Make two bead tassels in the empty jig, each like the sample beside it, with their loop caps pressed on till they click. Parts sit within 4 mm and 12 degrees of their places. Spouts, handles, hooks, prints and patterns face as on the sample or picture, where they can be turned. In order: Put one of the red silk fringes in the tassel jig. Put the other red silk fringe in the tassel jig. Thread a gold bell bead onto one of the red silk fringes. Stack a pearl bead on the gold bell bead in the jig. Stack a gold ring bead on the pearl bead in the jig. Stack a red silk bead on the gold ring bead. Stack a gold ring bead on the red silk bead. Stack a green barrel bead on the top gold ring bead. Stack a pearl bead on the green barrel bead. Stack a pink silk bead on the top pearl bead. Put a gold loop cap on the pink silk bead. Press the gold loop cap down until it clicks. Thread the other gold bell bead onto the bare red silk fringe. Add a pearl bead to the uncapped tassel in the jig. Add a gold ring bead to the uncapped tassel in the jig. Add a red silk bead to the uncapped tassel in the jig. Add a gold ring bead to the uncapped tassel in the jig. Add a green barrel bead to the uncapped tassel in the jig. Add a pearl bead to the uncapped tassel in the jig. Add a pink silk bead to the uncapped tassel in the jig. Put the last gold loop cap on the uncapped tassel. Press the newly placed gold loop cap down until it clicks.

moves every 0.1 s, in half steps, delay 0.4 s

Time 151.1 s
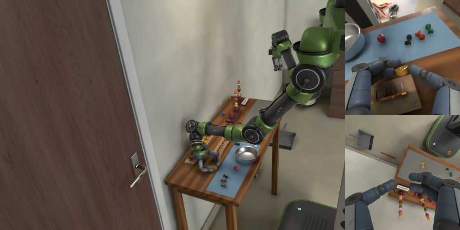C530 R637714707500600500496500400024t500479629i512520630m488520631e660720634 L521768555560566454427521435020t500521629i512489631m488479631e569709543

Lt500495500i500502500m500505500
Lt500499500i500500501m500501500
Lt500499499i500501500m500501499
Lm500502498
Lt500497499i500502499m500503499
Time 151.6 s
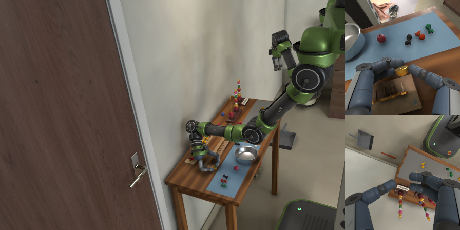C530 R637714707500600500496500400024t500479629i512520630m488520631e660720634 L521768555560566454427521435016t500520629i512493630m488480631e569709543

hold
hold
hold
L505496496510498511500m500504498
L507492495522496522500
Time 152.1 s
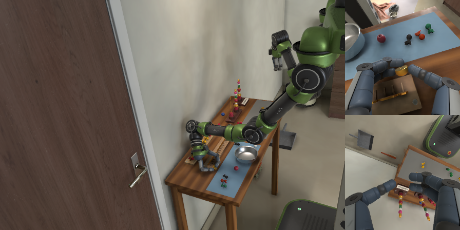C530 R637714707500600500496500400024t500479629i512520630m488520631e660720634 L521768555560566454427521435014t500519629i512495630m488480630e569709543

L511492494532496531500
L513494495535494534500
L514498497536494536500
L513500500536494536500
L513500500537494538500
